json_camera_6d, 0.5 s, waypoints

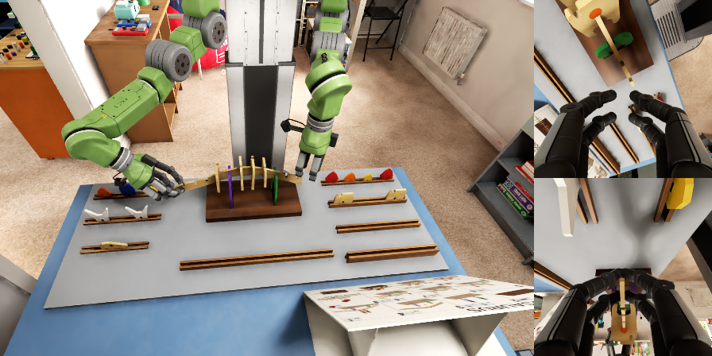R -257 34 789, 62 48 63, -11 -73 67, 0, tips 18 -5 145, 18 4 145, -18 7 146, -18 -8 146. L 114 -21 752, -4 68 73, 38 -67 64, 17, tips 18 16 146, 18 -17 146, -18 -17 146, -18 16 146. Base. Camera 698, 4 -68 -74
{"right": {"position": [-0.257, 0.034, 0.789], "rotation": [-0.780, 0.482, 0.398, -0.112, -0.734, 0.670], "gripper": 0.000, "thumb": [0.018, -0.005, 0.145], "index": [0.018, 0.004, 0.145], "middle": [-0.018, 0.007, 0.146], "ring": [-0.018, -0.008, 0.146]}, "left": {"position": [0.114, -0.021, 0.752], "rotation": [-0.923, -0.309, 0.229, 0.382, -0.668, 0.638], "gripper": 0.017, "thumb": [0.018, 0.016, 0.146], "index": [0.018, -0.017, 0.146], "middle": [-0.018, -0.017, 0.146], "ring": [-0.018, 0.016, 0.146]}, "base": [0.000, 0.000, 0.000]}

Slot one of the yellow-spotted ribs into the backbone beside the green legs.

{"right": {"position": [-0.256, 0.034, 0.789], "rotation": [-0.781, 0.482, 0.398, -0.111, -0.734, 0.670], "gripper": 0.000, "thumb": [0.018, 0.019, 0.131], "index": [0.018, -0.029, 0.121], "middle": [-0.018, -0.030, 0.120], "ring": [-0.018, 0.026, 0.122]}, "left": {"position": [0.228, 0.026, 0.802], "rotation": [-0.994, 0.052, -0.095, -0.103, -0.738, 0.666], "gripper": 0.017, "thumb": [0.018, 0.016, 0.146], "index": [0.018, -0.017, 0.146], "middle": [-0.018, -0.017, 0.147], "ring": [-0.018, 0.017, 0.146]}, "base": [0.000, 0.000, 0.000]}
